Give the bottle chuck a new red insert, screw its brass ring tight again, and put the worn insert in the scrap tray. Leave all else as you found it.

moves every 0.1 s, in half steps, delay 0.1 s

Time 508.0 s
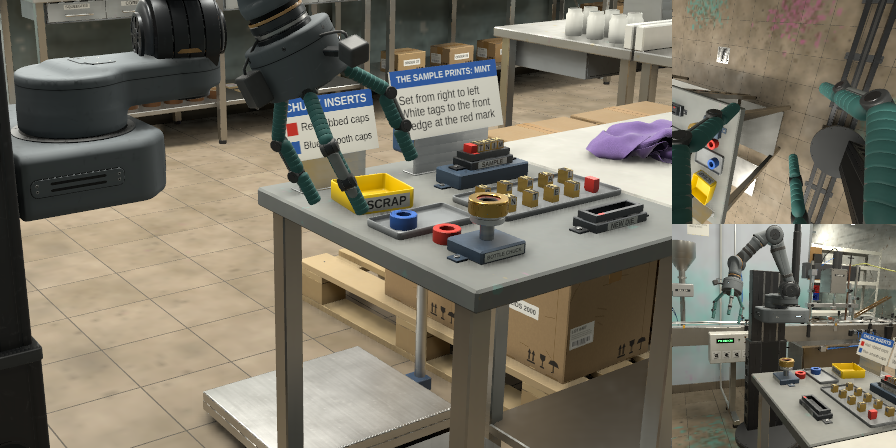C518 R506582528544590501497503400128e456479570

hold
B500496500
B500484500
B500469500
B500455499
B500446499
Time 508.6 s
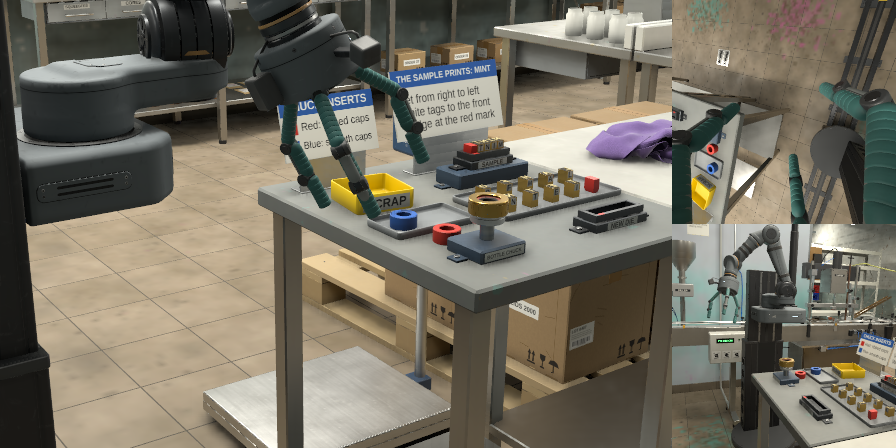C518 R511582521544590501496503400128e459479564

B500442499
B500444500
B500451500
B500462500
B500476499
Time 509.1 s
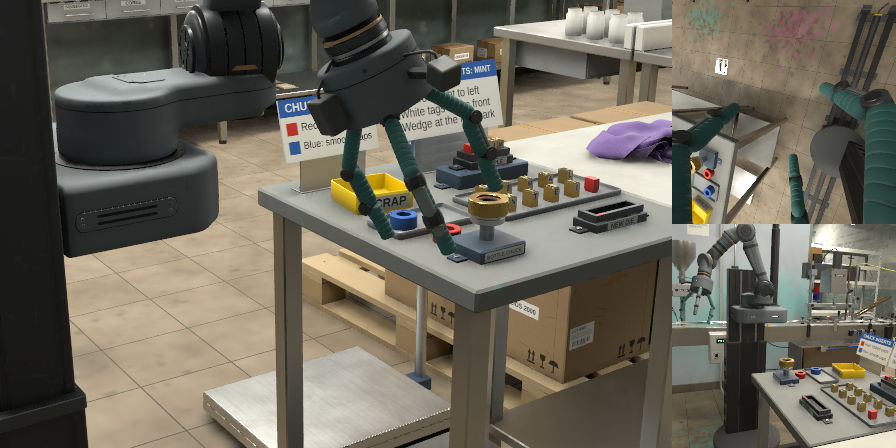C518 R529583495544590501496503400128e478479537

hold
hold
R497498510 B500500500
R505502526498496499500
R515508550496490501500
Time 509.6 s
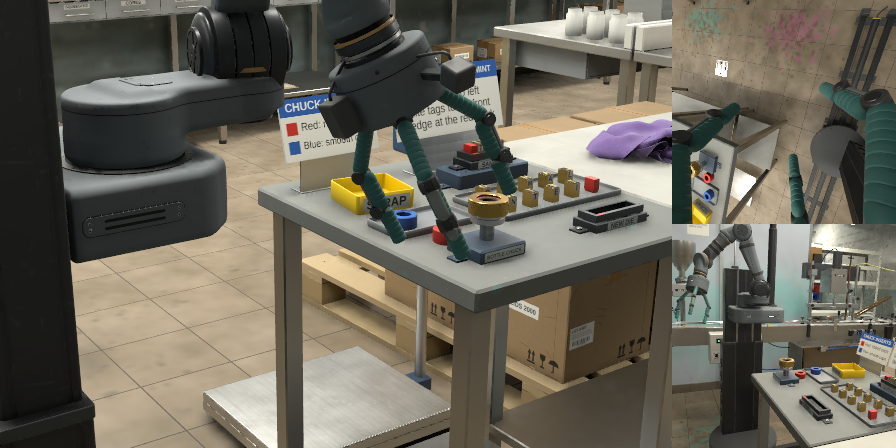C518 R529582494544590501496503400128e479479535

R522510590494486500500
R524508621492484500500
R525510632490484505500
R527512631491482510500
R529512631494480515500
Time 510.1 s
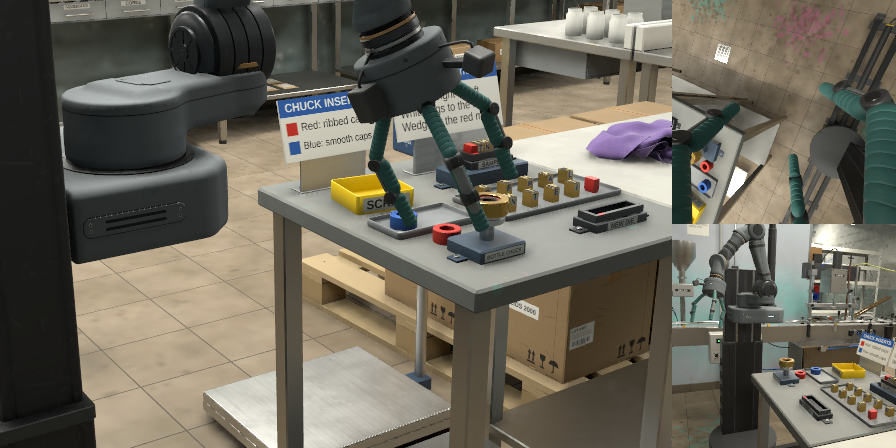C518 R537585525540591500512495401128e475477553

R528510633493482517460
R528508635493482517460
R530508635495482517460
R528508635497482518460
R528510633497482518462
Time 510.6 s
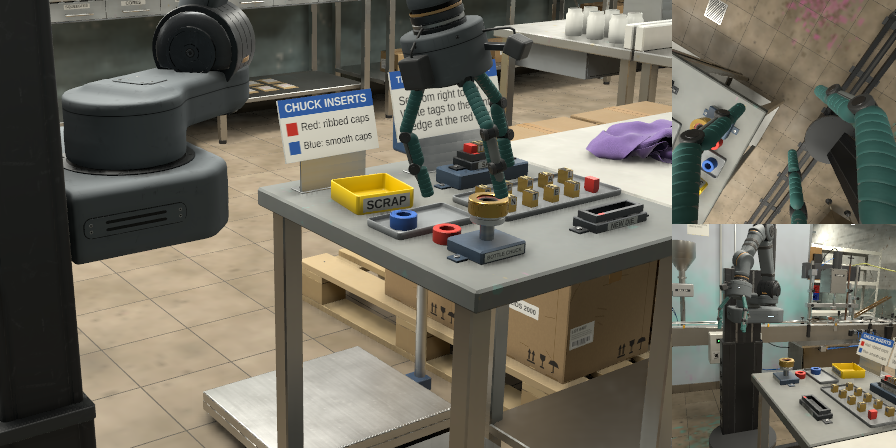C518 R544588558526597500529492404111e479478562

R528510633497482518500
R528512633497482518500
R528512633499482518500
R526514628501484517500
R523516609502486513500
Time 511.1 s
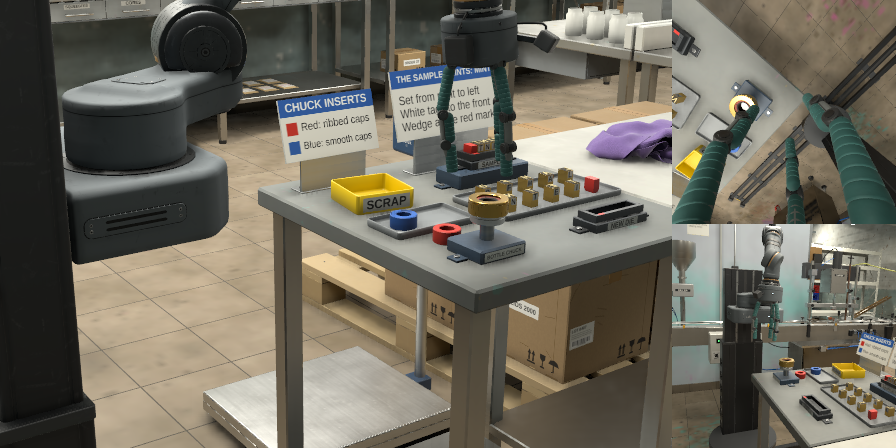C518 R551591594508600499546495411078e494487578

R519518587503490511500
R514518554502494507500
R508518529503496505500
R505510510
hold
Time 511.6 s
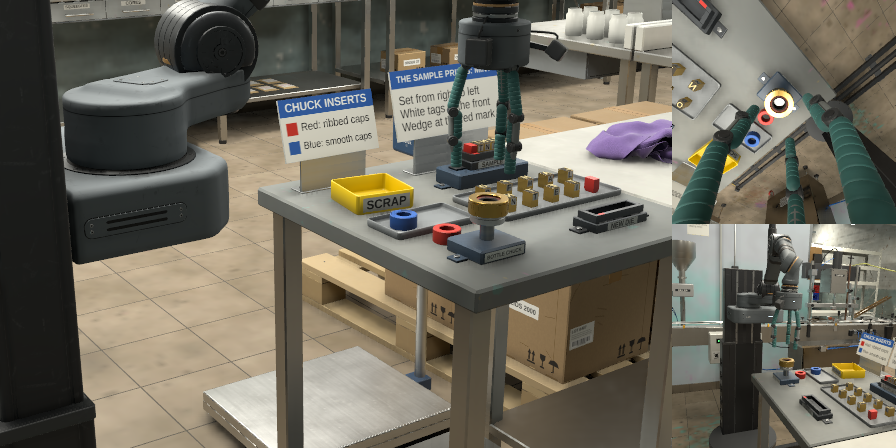C518 R554595611500600499552499415078e505497589

hold
hold
R503522505
R505548510500502500500
R505564512500504500500
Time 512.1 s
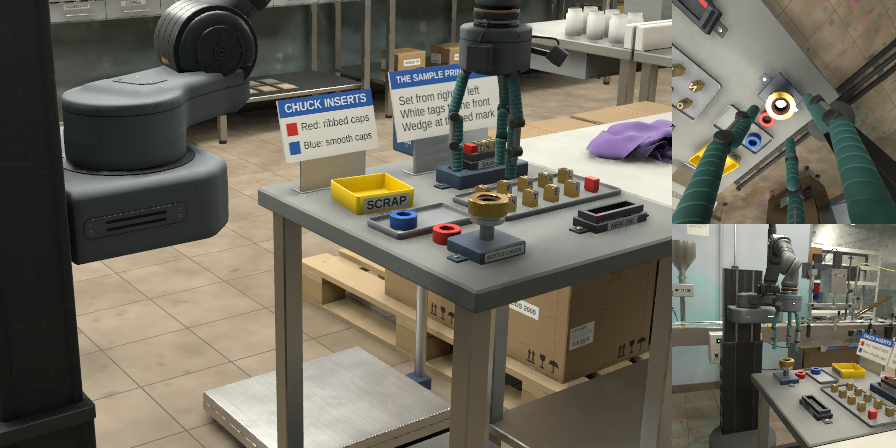C518 R555599612500600500552500415078e506499589

R504564507
R501550502501502498500
R500530500
R499512502
R500504500
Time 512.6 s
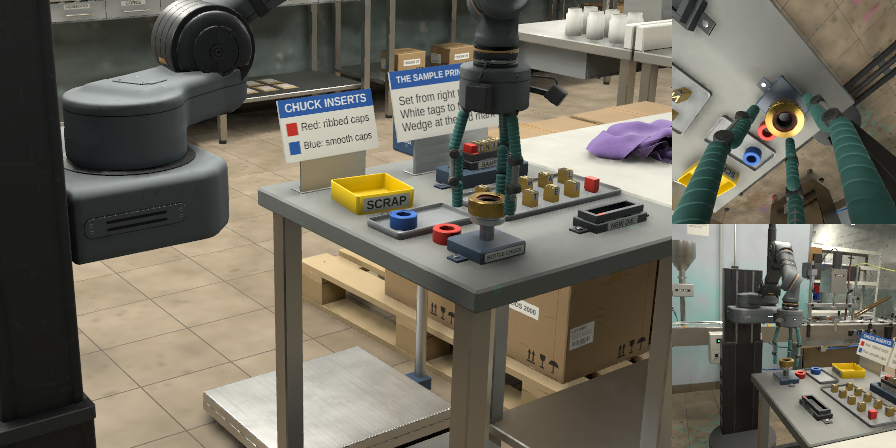C518 R555612614500600500550499413078e510506592

hold
R500500500500500500460
R500500500500500500460
R500500500500500500460
R500500500500500500460
R500500500500500500460
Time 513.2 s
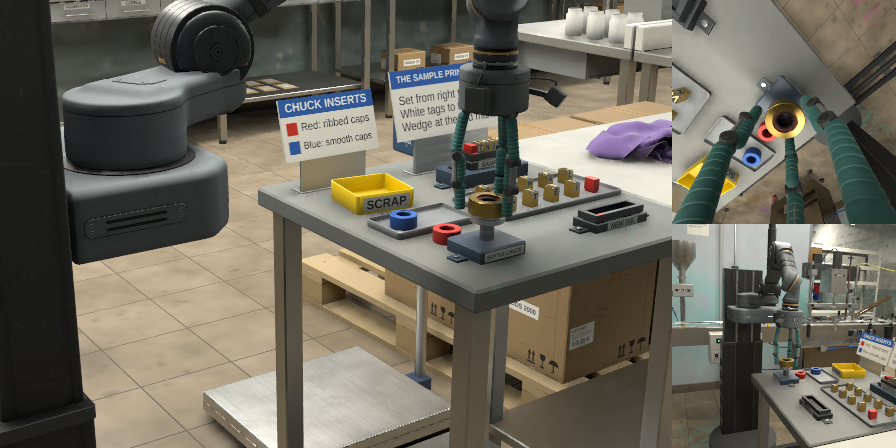C518 R555612614500600500550499413061e510506592

R499500502500500500460
R501500502500500500490
R501500502502500501490
R501500502500500500490
R501500502500500500500
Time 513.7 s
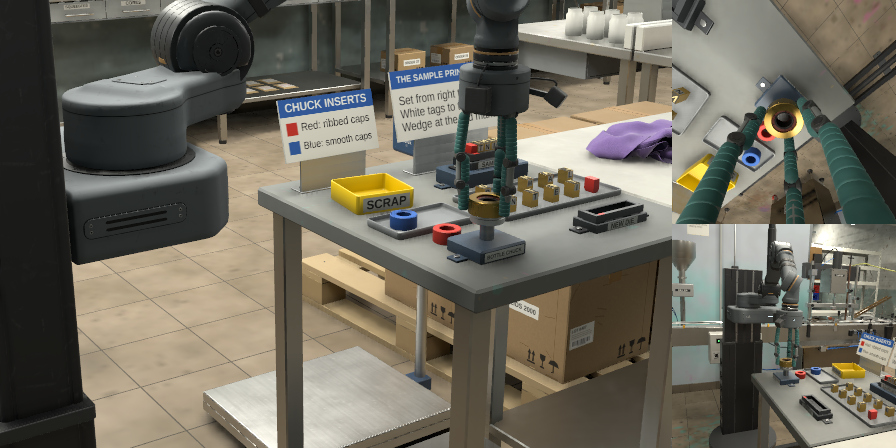C518 R555612613500600500550500413057e511506592

hold
hold
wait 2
R499500502500452500500
R499500502500404500500
R498500501500384500500
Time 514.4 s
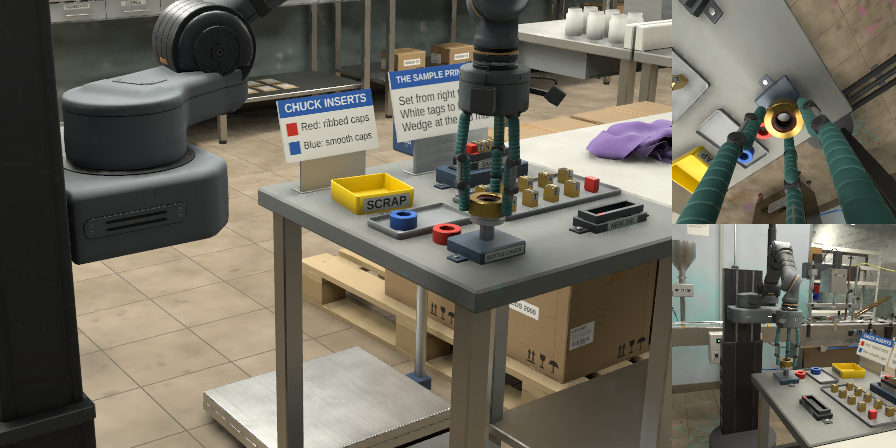C518 R555612613500600500568499427057e511506592

R498500501500382500500
R498500501499384502500
R498500501499384502500
R498500501499384502500
R498500501499384502500
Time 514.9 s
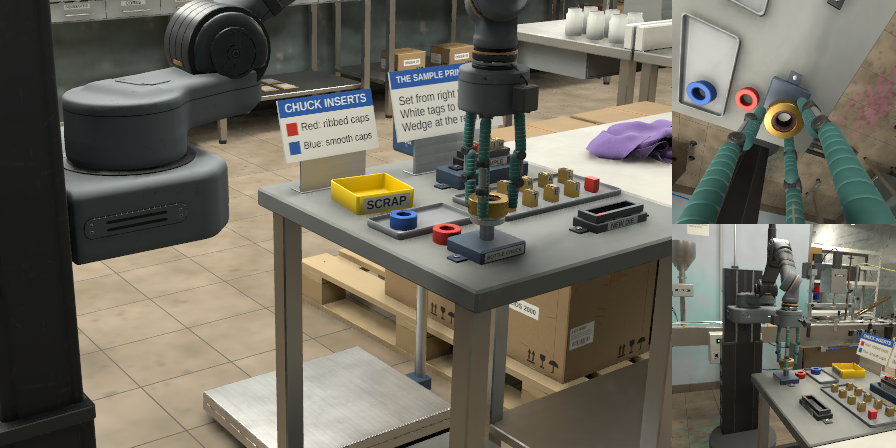C518 R555612613501600500593499537057e513503590

R499500502499386502500
R499500502499386502500
R499500502499384502500
R499500502499384502500
R499500502498384501500
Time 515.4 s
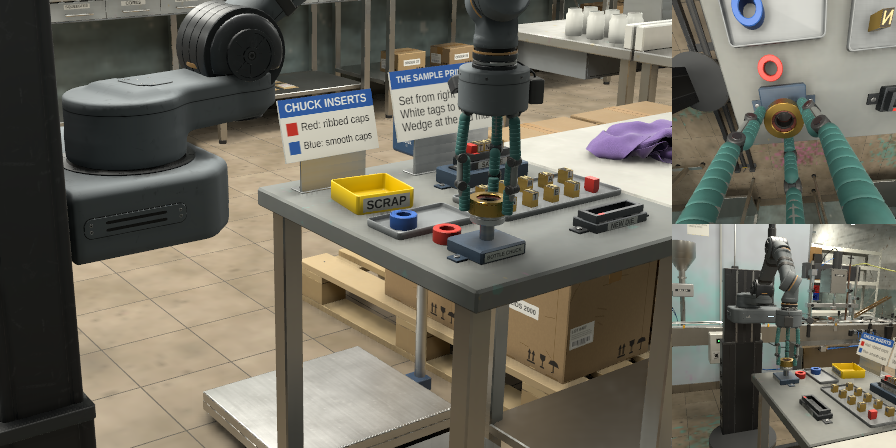C518 R555612613501600501512499599057e515502588

R499500502498384501500
R499500502498384501500
R499500502498384501500
R499500502498386501500
R499500502498386501500
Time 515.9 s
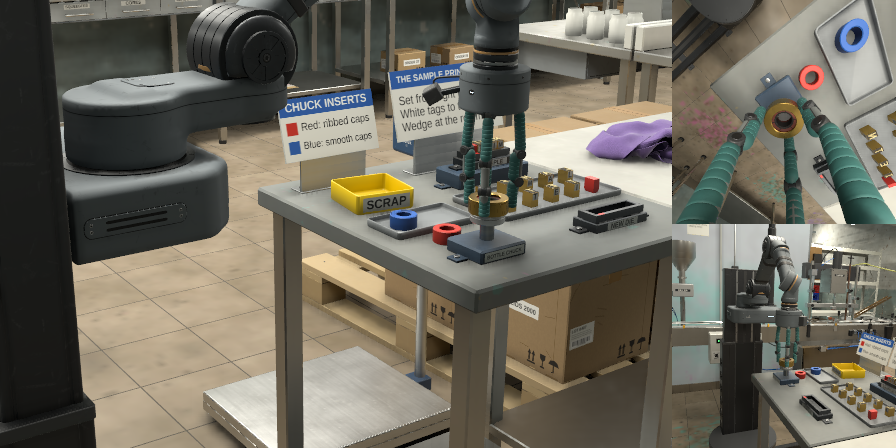C518 R555611613500600501425499566057e516501587

R499500502498384499500
R499500502498384499500
R499500502498384499500
R499500502498384499500
R499500502498384499500
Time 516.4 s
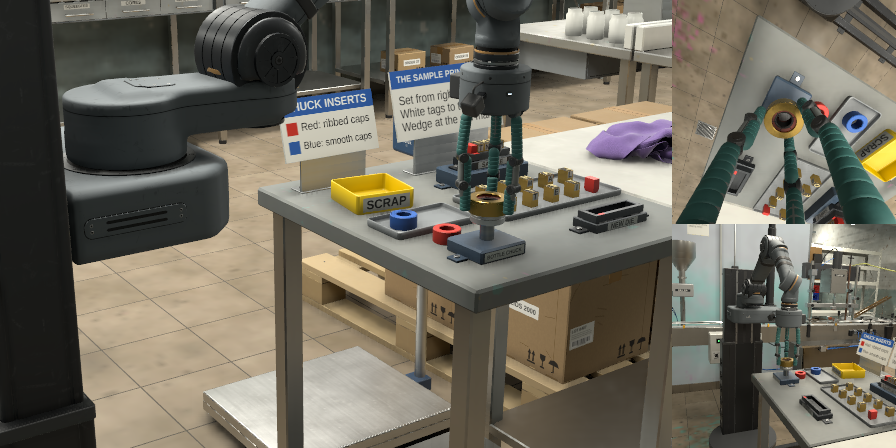C518 R555611613500600501406500465057e518502585

R499500502498384499500
R499500502498384499500
R499500502498392499510
R499500502500432500509
hold
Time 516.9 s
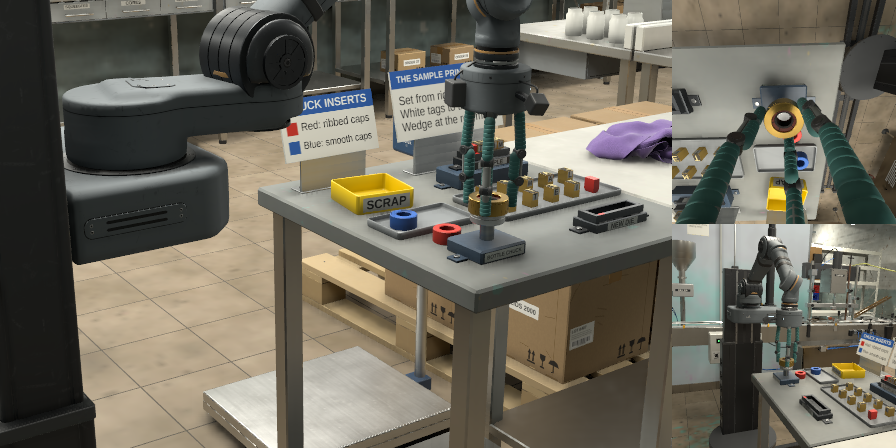C518 R555611614499600500483500401063e519502583

hold
R501500498498510499500
R500500500498550499500
R500500500501594498500
R500500500501616498500
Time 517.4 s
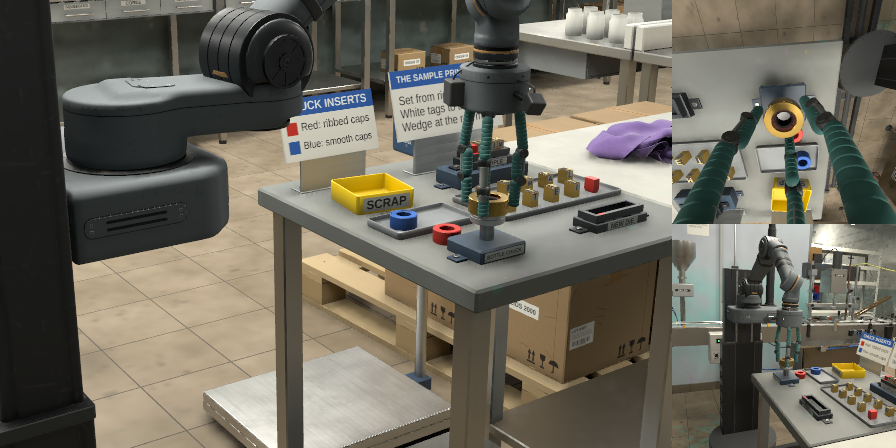C518 R555611614500600500451500413066e518502584

R500500500500620500500
R500500500500620500500
R500500500500620500500
R498500499500620500500
R500500500500620500500
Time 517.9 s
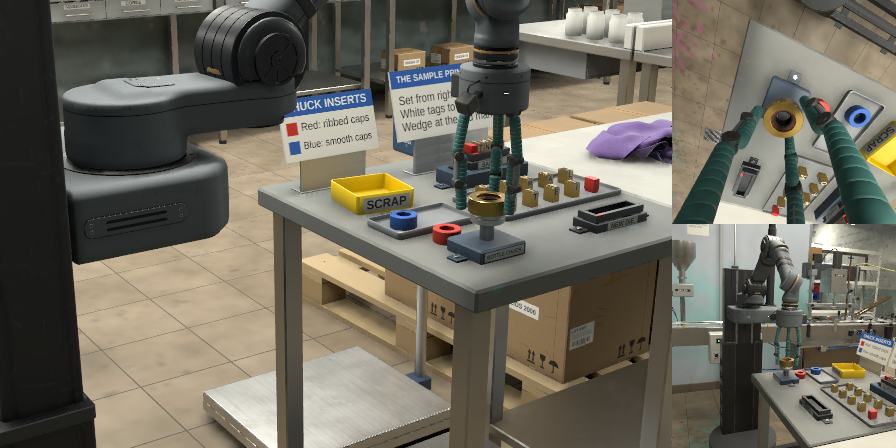C518 R555611613500600500400500495066e518502585

R500500500500618500500
R500500500500618500500
R500500500498620499500
R500500500498620499500
R500500500501620498500
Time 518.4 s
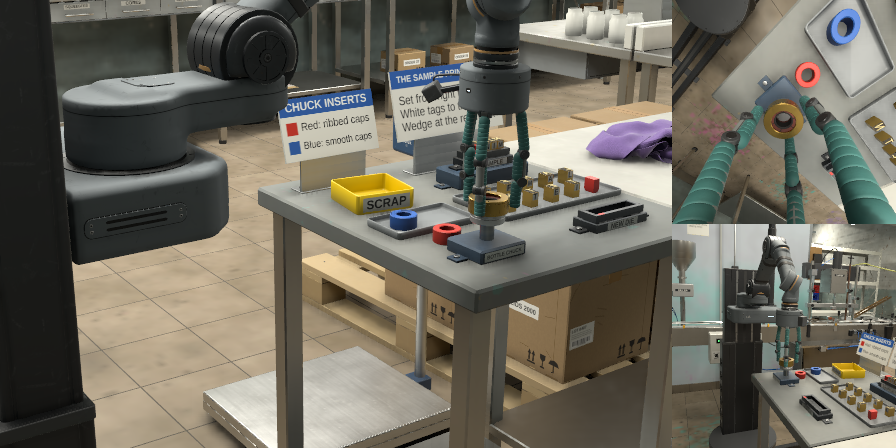C518 R555611613499600500461500592066e516502587

R500500500501612498460
R500500500500570500460
R500500500500524500460
R500500500500502500460
R498500501500498500490
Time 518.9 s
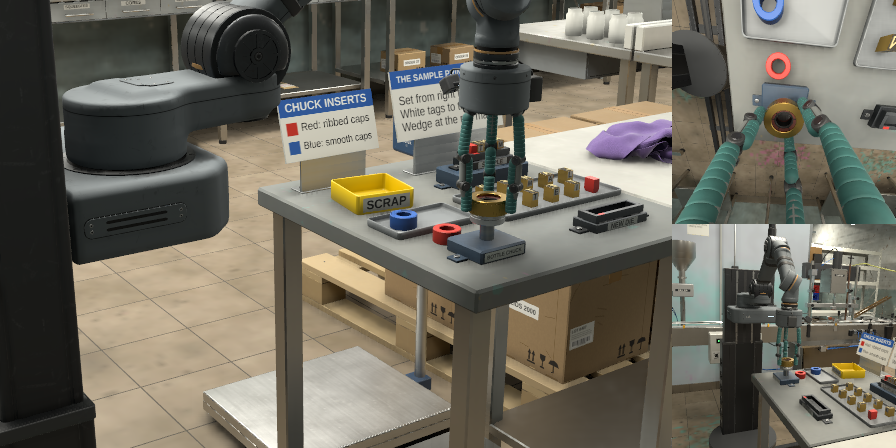C518 R555611613500600501514499599058e515502588

R498500501500500500490
R498500501500500500490
hold
R498500501500490500500
R498500501500450500500
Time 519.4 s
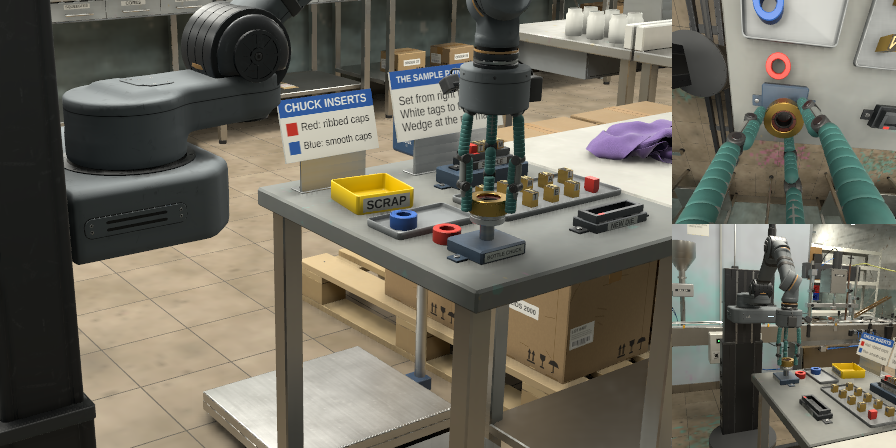C518 R555611613500600501512499599057e515502588

R498500501500406500500
R498500501500384500500
R498500501500380500500
R498500501500380500500
R499500502500380500500
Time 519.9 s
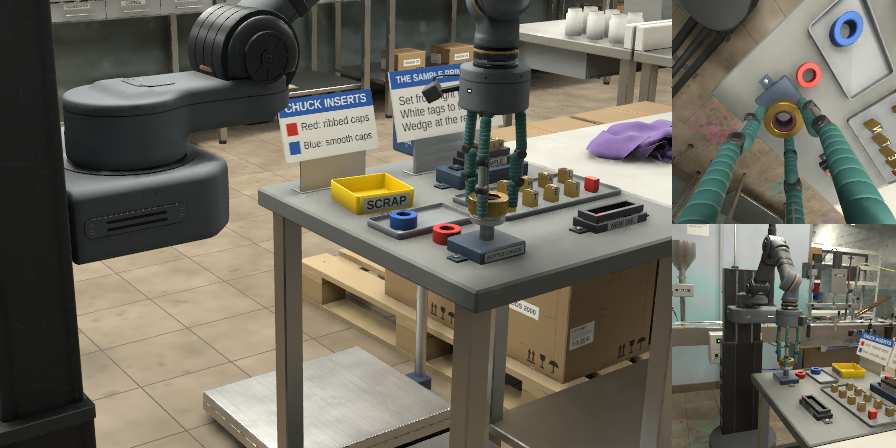C518 R555611613500600500430500572057e517501587

R499500502500380500500
R499500502500380500500
R499500502500380500500
R499502502500380500500
R499502502500380500500
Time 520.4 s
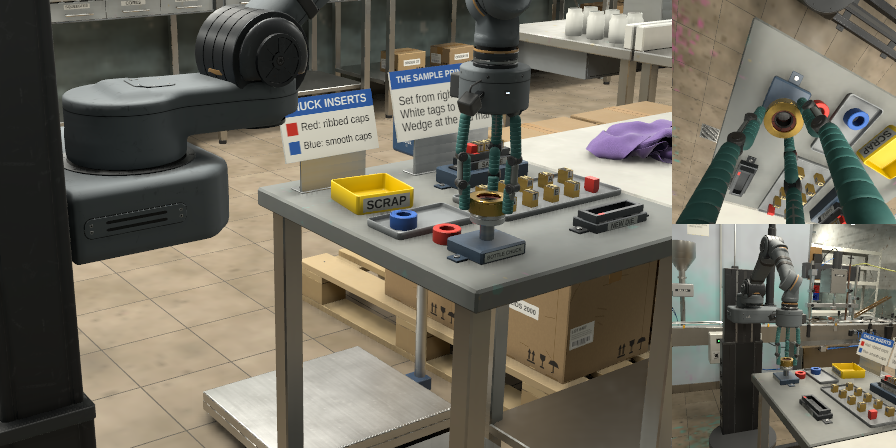C518 R555611613500600500405500469057e518502585

R499502502500380500500
R499502502500380500500
R499502502500388500500
R499502502500430500500
hold
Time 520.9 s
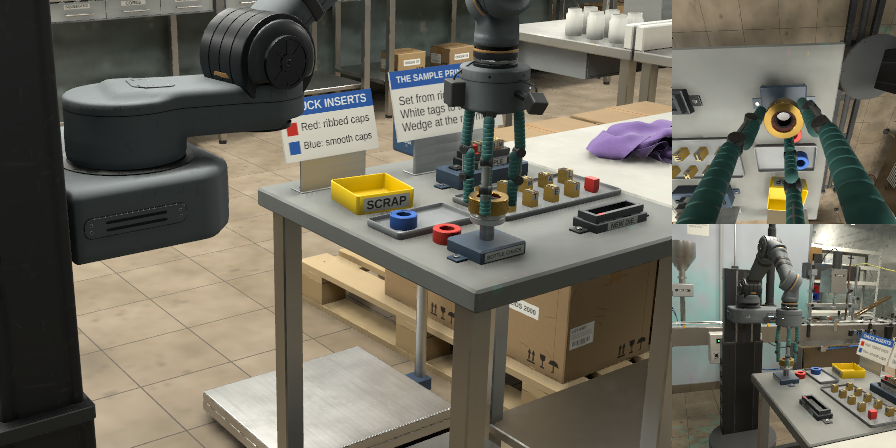C518 R555611613500600500480500402057e519502583

R499502502500496500500
hold
hold
R499502502498502499510
R499502502498502499509
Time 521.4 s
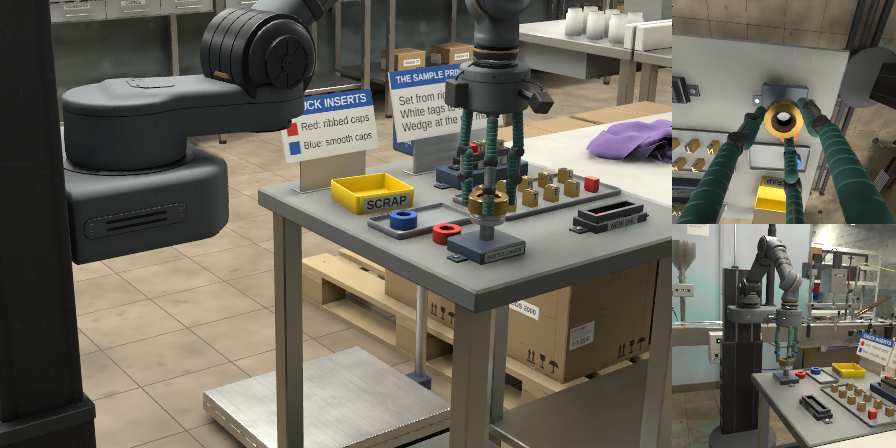C518 R555611613500600500484500401058e519502583

hold
R500500500500500500500
R501498498500508500500
R501500498500550500500
R500500500500594500500
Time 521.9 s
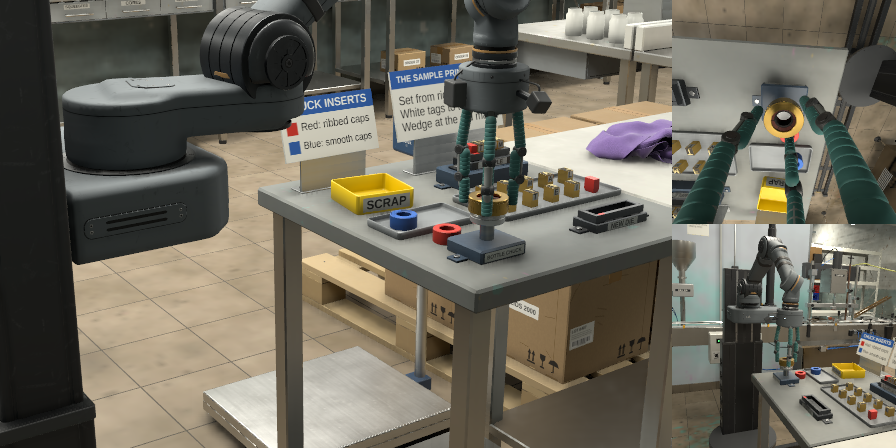C518 R555611613500600499470500405066e519502583

R500500500500616500500
R500500500500620500500e494496513
R500500500501620498500
R499500502501620498500
R500500500500620500500
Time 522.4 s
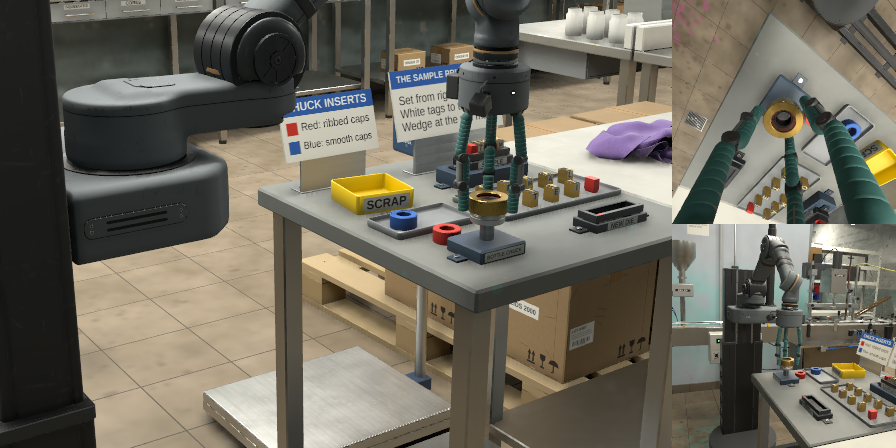C518 R555611614500600500404500473066e518502585

R502500499500620500500
R500500500500620500500
R499500502498618499500
R500500500498618499500
R500500500500620500500
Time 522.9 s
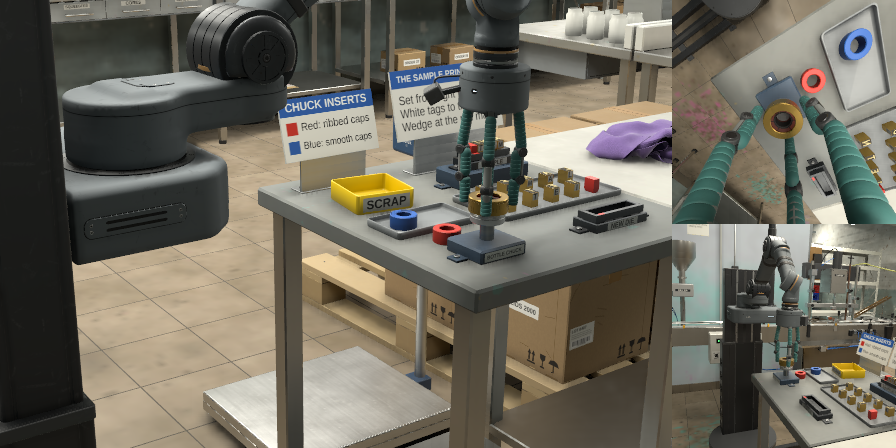C518 R555611614500600500442500582066e516502588

R500500500501620498500
R500500500501620498500
R498500499500620500500
R500500500500618500500
R500500500498618499500
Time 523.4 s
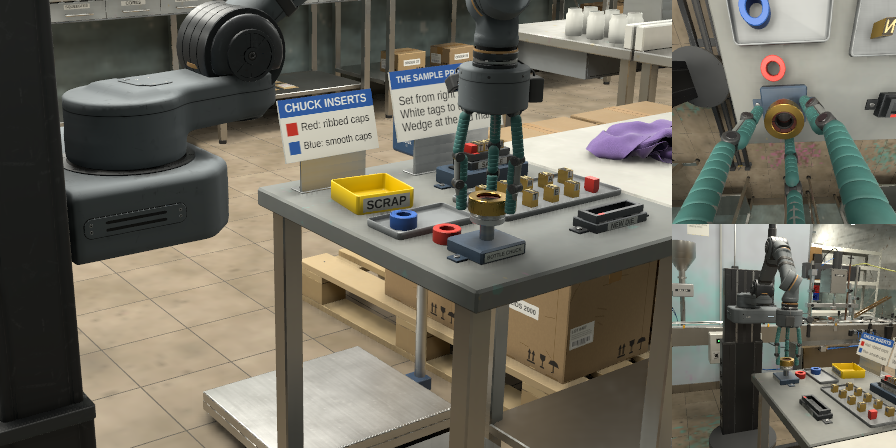C518 R555611613500600501538499592066e515502589

R500500500498620499500
R500500500501620498500
R500500500501620498500
R500500500500620500500
R500500500498620499500
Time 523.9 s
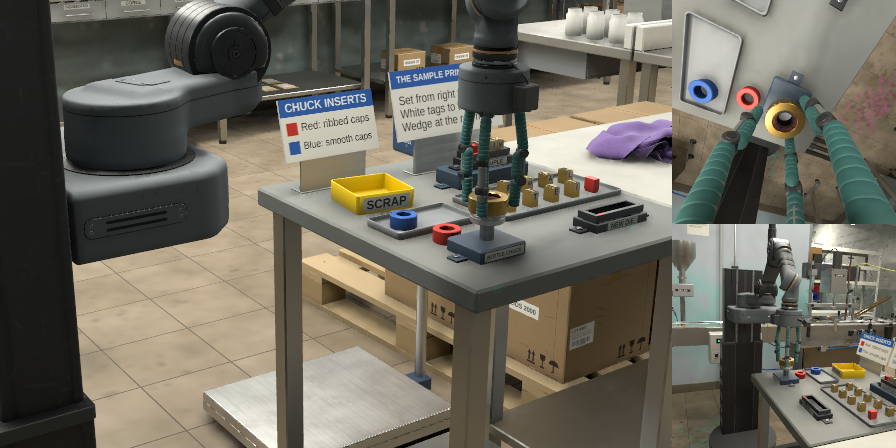C518 R555611613500600501600500495066e512503591

R500500500498620499500
R499500502500610500460
R500500500500570500460
R502500501500526500460
R500500500500502500460
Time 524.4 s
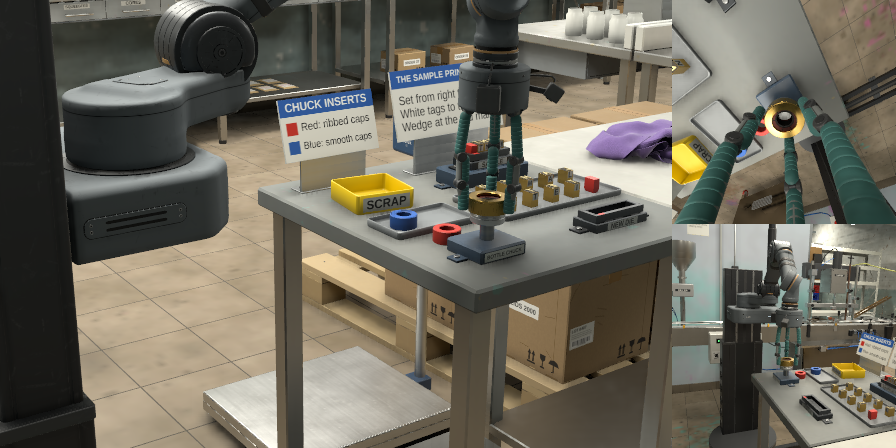C518 R555611613500600500569500428058e511505592

R499500502500498500490
R499500502500498500490
R499500502500500500490
hold
R499500502500492500500
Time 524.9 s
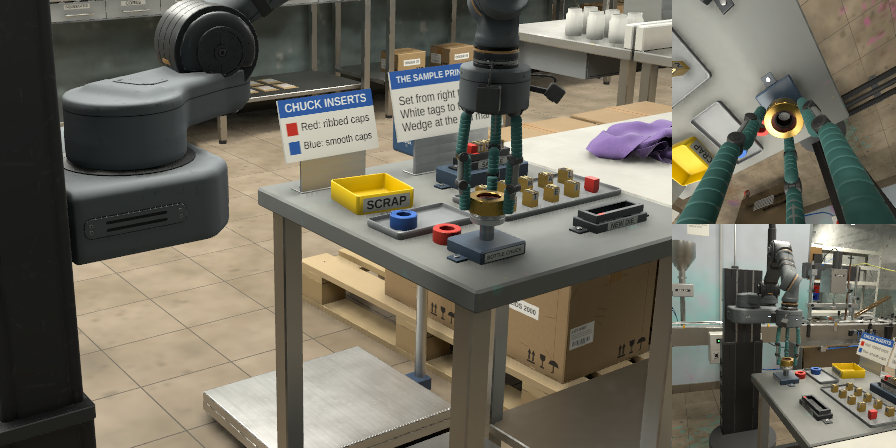C518 R555611613500600500569500428057e511505592

R499500502500450500500
R499500502500404500500
R499500502500384500500
R499500502500380500500
R499500502500380500500
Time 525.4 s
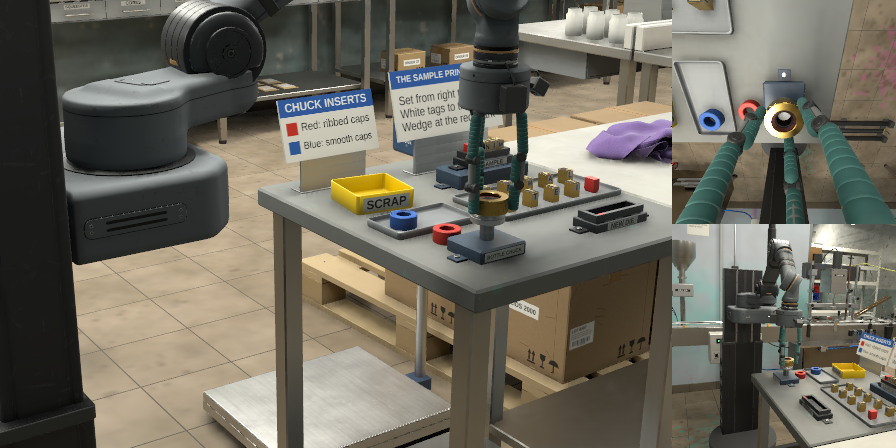C518 R555611613500600500599500488057e512504591

R499500502500380500500
R499500502500380500500
R499500502500380500500
R499500502500380500500
R499500502499380502500
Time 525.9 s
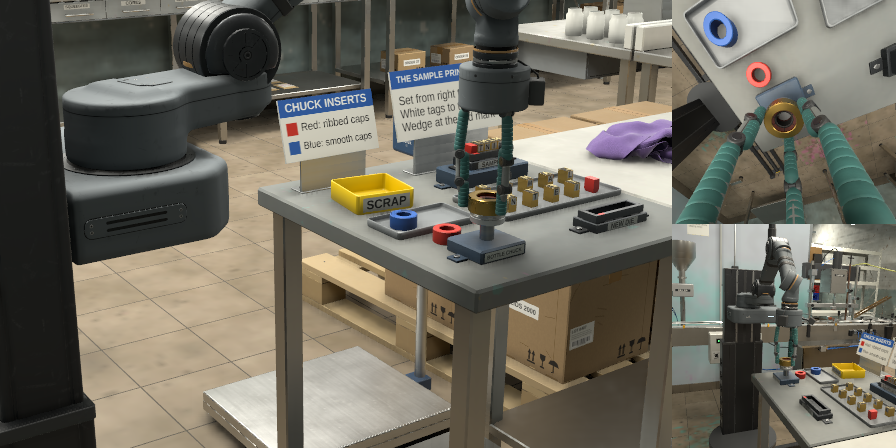C518 R555611613500600500554500584057e514502589

R499500502499382502500
R498500501499380502500
R498500501499380502500
R498500501499380502500
R498500501499380502500
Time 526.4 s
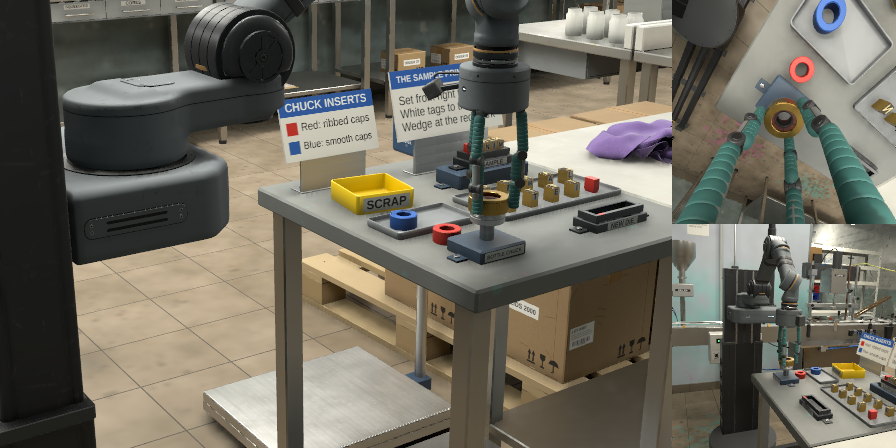C518 R555611613500600500448500585057e516501587

R498500501499380502500
R498500501499382502500
R498500501498382501500
R498500501498380501500
R498500501498380501500
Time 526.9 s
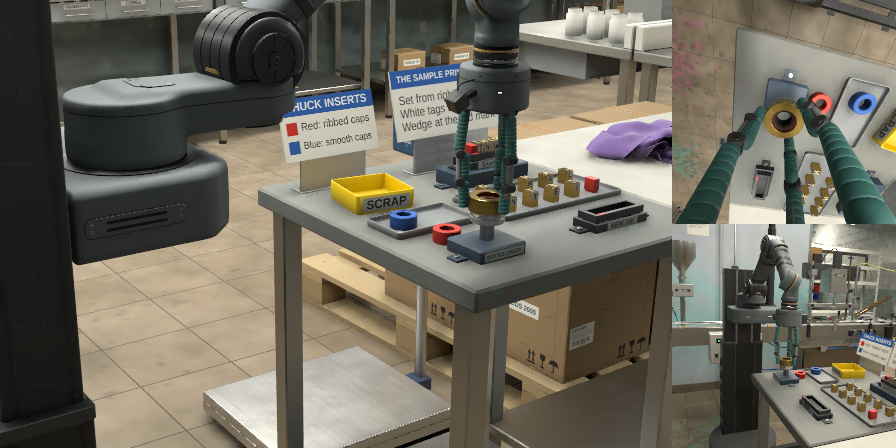C518 R555611613500600501402500480057e518501585

R498500501498380501500
R498500501498380499500
R498500501498380499500
R499502502498388499500
R499502502498430499500
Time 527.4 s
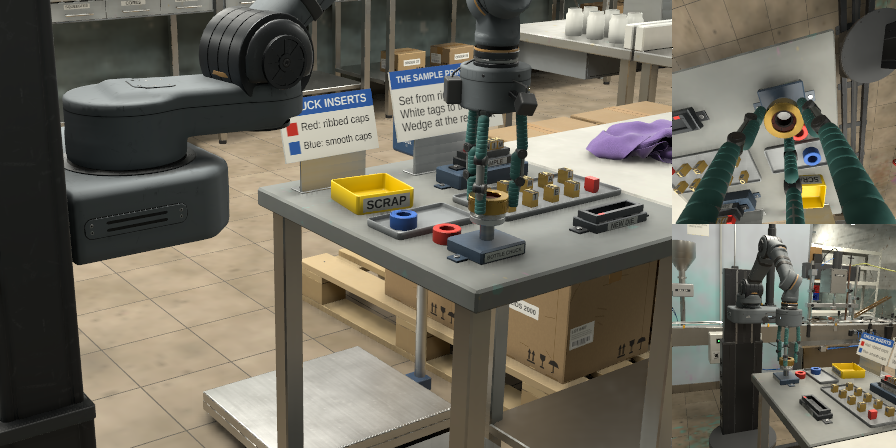C518 R555611613500600501464500407057e518502583

hold
hold
R499502502498500499500
hold
hold
R499500502500500500500
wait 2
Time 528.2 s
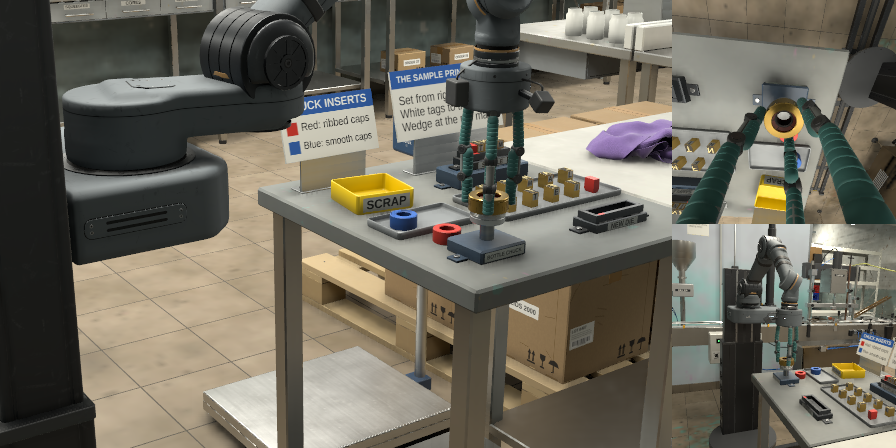C518 R555611613500600501485500401057e519502582

hold
R499500502500502500510
R499500502500502500509
R498502501498502499500
hold
R501500498500504500500
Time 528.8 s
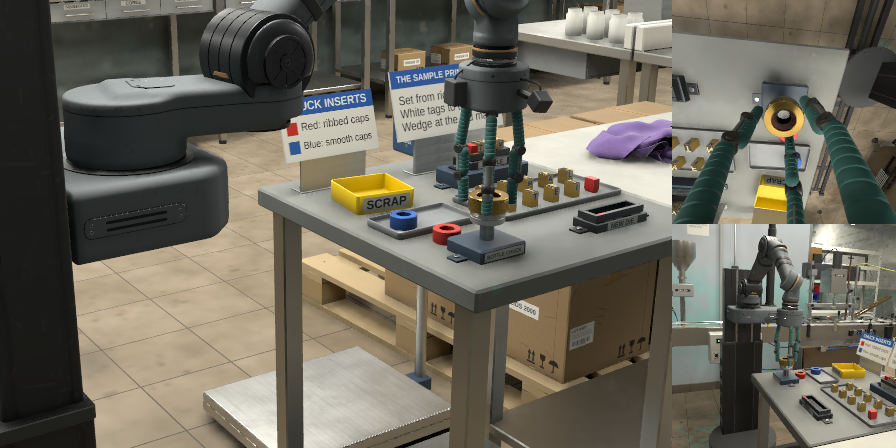C518 R555611614500600500485500401066e518502583

R502500499500540500500
R502500499500588500500
R499500502500612500500
R499500502500616500500
R500500500498618499500
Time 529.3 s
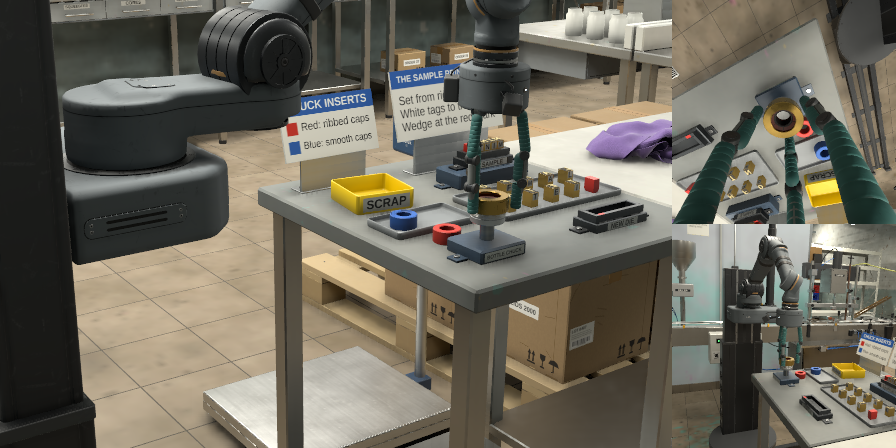C518 R555611614500600500422500438066e518502584

R501500498498618499500
R500500500501618498500
R500500500501618498500
R498500499500618500500
R500500500500616500500
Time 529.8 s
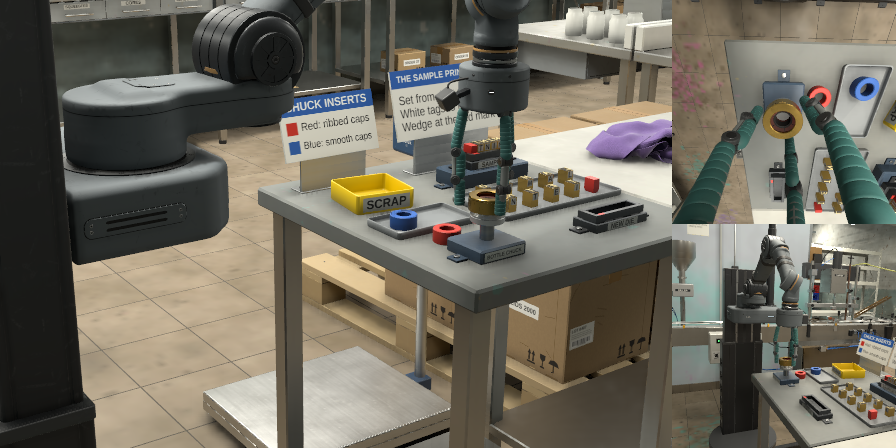C518 R555611613500600500409500542066e517501586

R500500500500618500500
R500500500500618500500
R500500500500618500500
R500500500498618499500
R500500500498616499500
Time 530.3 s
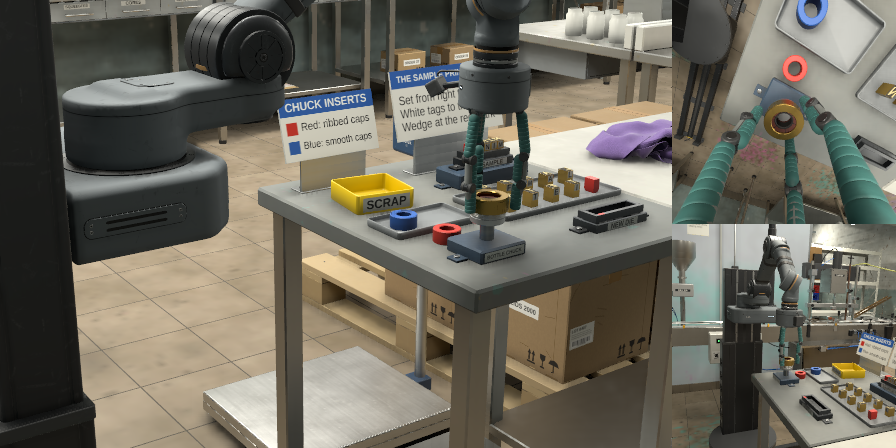C518 R555611613499600501485499599066e516501587

R499500502499616498500
R500500500501618498500
R500500500500618500500
R500500500500618500500
R500500500498616499500
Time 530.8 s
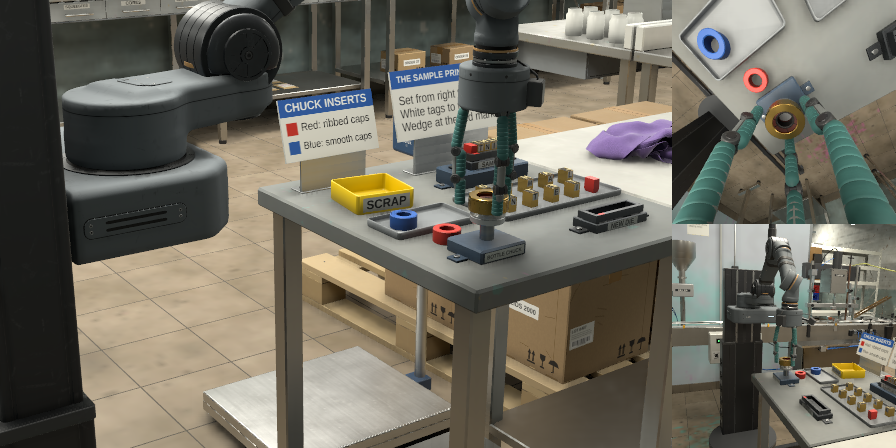C518 R555611614500600500581500558066e514502589

R500500500498616499500
R500500500501618498500
R500500500501618498500
R500500500498614499460
R500500500498578499460
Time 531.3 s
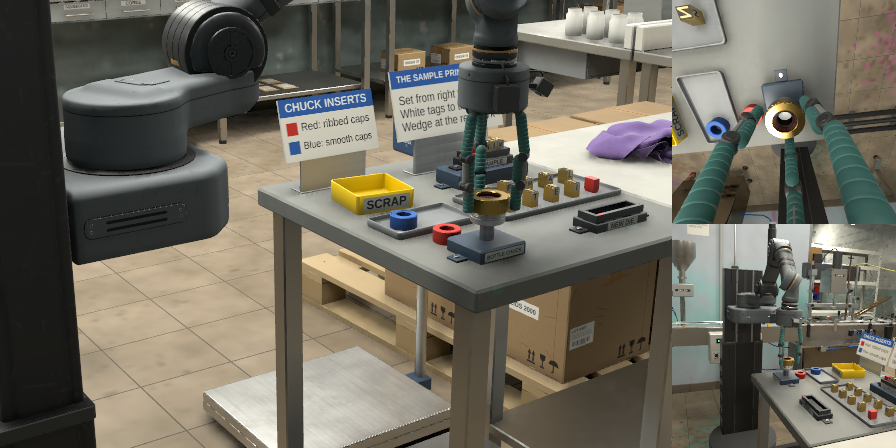C518 R555611613500600500589500455066e512503591

R499500502500532500460
R500500500500506500460
R496500501500500500490
R497500503500498500490
R497500503500498500490
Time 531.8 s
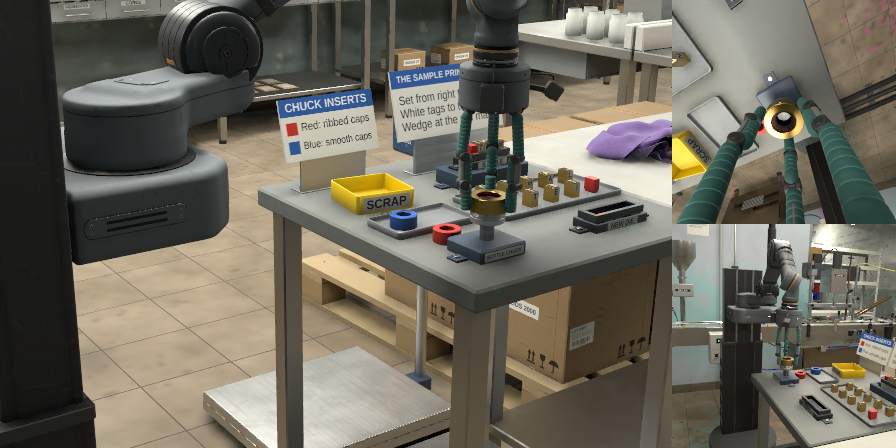C518 R555611613500600500575500434057e511504591

hold
R497500503500496500500
R497500503500460500500
R497500503500412500500
R497500503500386500500
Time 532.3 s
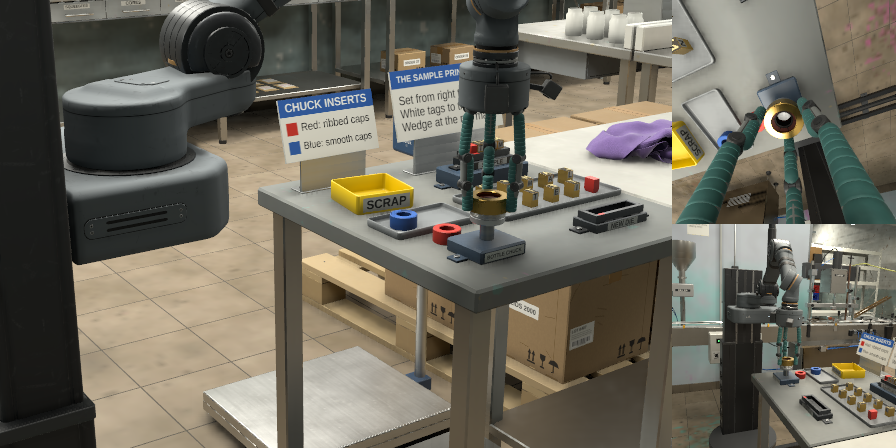C518 R555611613501600500591499459057e512503591

R497500503499380502500
R497500503499380502500
R497500503499380502500
R497500503499380502500
R497500503499382502500
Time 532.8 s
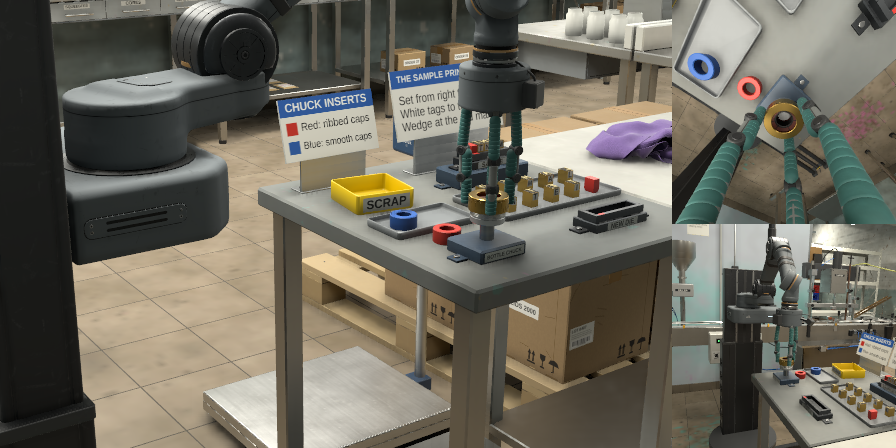C518 R555611613501600501577499563057e514502589

R497500503499382502500
R498500501499382502500
R498500501499382502500
R498500501498382501500
R498500501498382501500
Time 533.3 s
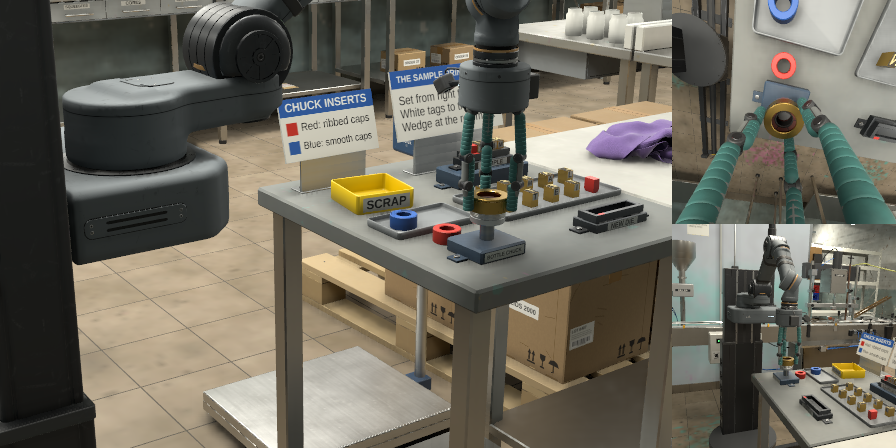C518 R555611613500600501490499599057e515501587

R498500501498382501500
R498500501498382501500
R498500501498382499500
R498500501498382499500
R498500501498382499500
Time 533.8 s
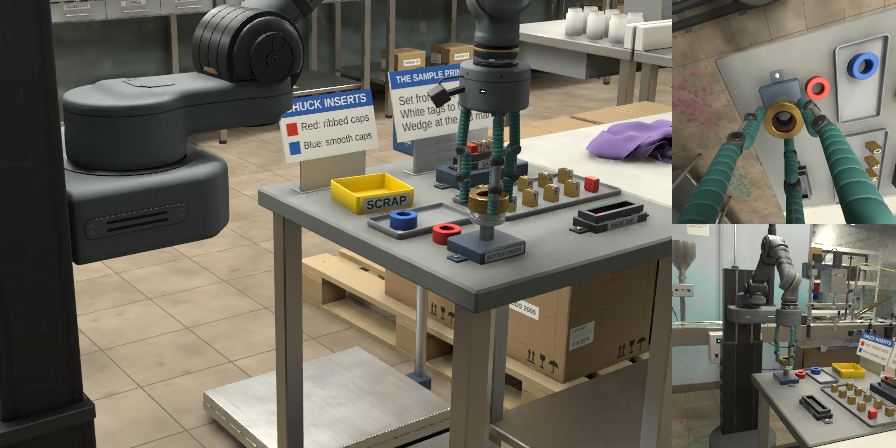C518 R555611613500600501407500536057e517501585

R498500501498382499500
R498500501498382499500
R497500503498382499500
R497500503498382499500
R497498503500382500500
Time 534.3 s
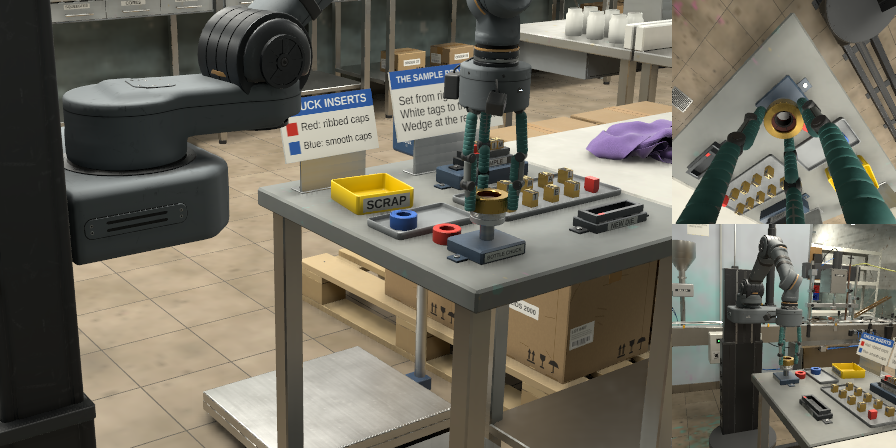C518 R555610613500600500433500426057e518502583

R497496503500386500500
R499494502500422500500
R498496501500468500500
hold
hold
